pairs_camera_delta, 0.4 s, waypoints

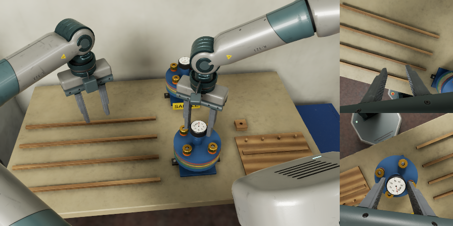R 85 43 869, 1 69 73, -90 -31 30, 59. L -217 2 861, 1 69 73, 86 -37 34, 50. Camera 1688, -1 -69 -73

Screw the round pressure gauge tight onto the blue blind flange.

R: position x=+0 y=-1 z=+0 rotation rx=-0.1 ry=-41.6 rz=-44.2 | L: position x=-1 y=+0 z=+0 rotation rx=+0.2 ry=+0.5 rz=+0.5 grip=+1
